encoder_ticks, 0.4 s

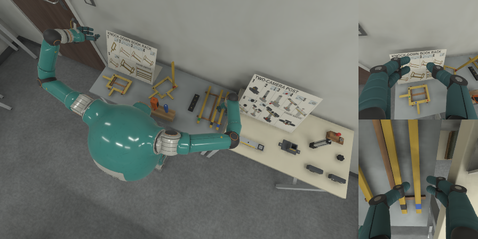R joints 51 72 -49 80 -100 76 -77, 478 -454 59, 0 0 -100, 9 -100 0, 34, tips 0 -26 145, 12 25 147, -12 25 147. L joints 16 78 49 124 -94 89 -69, 416 419 492, 81 -15 -57, -18 -98 0, 33, tips 0 26 145, 12 -24 147, -12 -24 147. Torso joints 465. Base. Camera -111 -350 1295, 30 13 -94, 42 -91 1
2626,2868,1487,2963,915,2909,1170,34,0,-26,145,12,25,147,-12,25,147,2233,2935,2610,3454,978,3066,1260,33,0,26,145,12,-24,147,-12,-24,147,465,0,0,2048

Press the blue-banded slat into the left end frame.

2599,2855,1477,2965,898,2875,1182,18,0,-20,144,12,19,145,-12,19,145,2233,2935,2610,3453,978,3066,1260,34,0,26,145,12,-25,147,-12,-25,147,465,0,0,2048
